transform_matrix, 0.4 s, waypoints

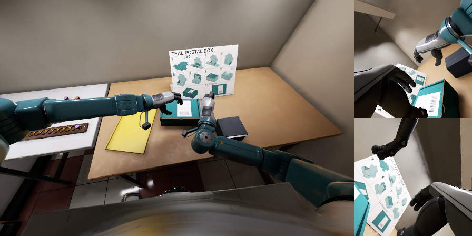R 480 -199 1007, 64 -49 -60, 65 -7 76, 54, tips 16 10 125, 21 80 125, 4 78 125. L 481 -33 1002, 23 -41 -88, -43 77 -47, 49, tips 15 -15 125, 21 -81 125, 4 -77 125. Base. Head -6 54. Camera 121 -7 1417, 59 -6 -81, -10 -99 0
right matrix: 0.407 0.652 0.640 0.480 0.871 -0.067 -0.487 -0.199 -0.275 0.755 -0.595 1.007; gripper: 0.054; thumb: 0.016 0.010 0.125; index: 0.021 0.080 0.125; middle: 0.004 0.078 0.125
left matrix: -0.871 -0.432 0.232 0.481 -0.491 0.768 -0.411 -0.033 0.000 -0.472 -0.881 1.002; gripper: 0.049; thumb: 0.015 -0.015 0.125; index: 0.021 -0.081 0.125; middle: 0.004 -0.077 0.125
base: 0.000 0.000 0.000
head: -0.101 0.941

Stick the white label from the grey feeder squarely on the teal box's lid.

right matrix: 0.414 0.650 0.638 0.446 0.867 -0.068 -0.493 -0.240 -0.277 0.757 -0.592 1.032; gripper: 0.048; thumb: 0.015 0.015 0.125; index: 0.021 0.078 0.125
left matrix: -0.873 -0.432 0.228 0.455 -0.488 0.770 -0.411 0.015 0.002 -0.470 -0.883 1.026; gripper: 0.047; index: 0.021 -0.077 0.125
